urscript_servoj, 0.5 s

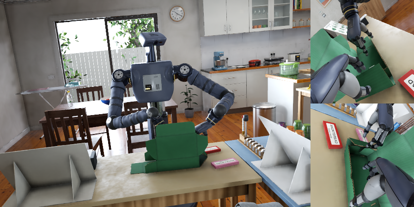R joints 35 10 -60 99 33 -73 6, 440 94 88, -2 -4 -100, 51 86 -4, 63, tips 15 -7 124, 16 98 126, 6 44 74, -10 40 66, -21 39 59. L joints 29 54 -36 94 99 -68 -66, 478 249 110, 3 -13 -99, -15 98 -13, 45, tips 15 -16 125, 24 -77 126, 6 -77 125, -9 -40 66, -21 -39 60. Torso joints 750. Base. Camera 1851 112 659, -98 -6 -21, -4 99 -9
servoj([0.6174, 0.1743, -1.0425, 1.7363, 0.5796, -1.2750, 0.1064]) # right
rq_move(87) # right
set_thumb([0.015, -0.007, 0.124]) # right
set_index([0.016, 0.098, 0.126]) # right
set_middle([0.006, 0.044, 0.074]) # right
set_ring([-0.010, 0.040, 0.066]) # right
set_little([-0.021, 0.039, 0.059]) # right
servoj([0.4978, 0.9455, -0.6320, 1.6328, 1.7248, -1.1813, -1.1559]) # left
rq_move(134) # left
set_thumb([0.015, -0.016, 0.125]) # left
set_index([0.024, -0.077, 0.126]) # left
set_middle([0.006, -0.077, 0.125]) # left
set_ring([-0.009, -0.040, 0.066]) # left
set_little([-0.021, -0.039, 0.060]) # left
set_torso([0.750])
set_base([0.000, 0.000, 0.0000])

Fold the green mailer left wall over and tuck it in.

servoj([0.7608, 0.1564, -1.0256, 1.5074, 0.9481, -1.2031, -0.3693]) # right
rq_move(85) # right
set_index([0.016, 0.100, 0.125]) # right
set_ring([-0.010, 0.041, 0.065]) # right
set_little([-0.020, 0.039, 0.059]) # right
servoj([0.3429, 0.9683, -0.4970, 1.5477, 1.9394, -1.1168, -1.3482]) # left
rq_move(133) # left
